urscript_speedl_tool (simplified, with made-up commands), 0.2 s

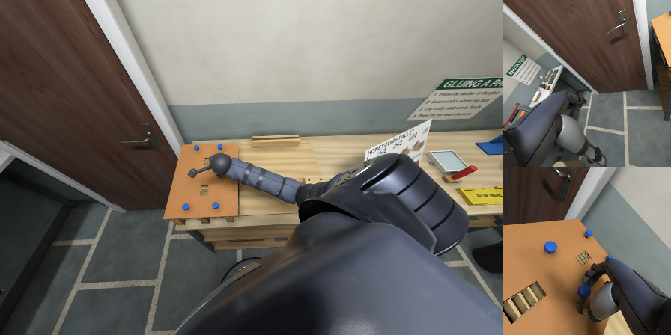R -154 649 421, 0 100 1, -39 0 92, 35, tips 15 22 124, 24 72 125, 6 71 125, -10 42 58, -22 41 53. L -534 467 -66, 0 100 0, 61 0 -79, 96, tips 15 12 123, 21 -106 124, 4 -106 125, -13 -107 122, -28 -104 102. Base. Head -38 55. Camera 766, 0 82 57, 100 0 0

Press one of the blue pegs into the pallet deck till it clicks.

right: speedl(in_tool([0.000, 0.000, 0.000, 0.00, 0.00, 0.00]), a=5)
right: rq_move(157)
right: set_thumb([0.000, 0.000, 0.000])
right: set_index([0.000, 0.000, 0.000])
right: set_middle([0.000, 0.000, 0.000])
right: set_ring([0.000, -0.002, 0.017])
right: set_little([0.004, -0.002, 0.013])
left: speedl(in_tool([0.000, 0.000, 0.000, 0.00, 0.00, 0.00]), a=5)
left: rq_move(0)
left: set_thumb([0.000, 0.000, 0.000])
left: set_index([0.000, 0.000, 0.000])
left: set_middle([0.000, 0.000, 0.000])
left: set_ring([0.000, 0.000, 0.000])
left: set_little([0.000, 0.000, 0.000])
set_base([0.000, 0.000, 0.00])
set_head([0.00, 0.00])
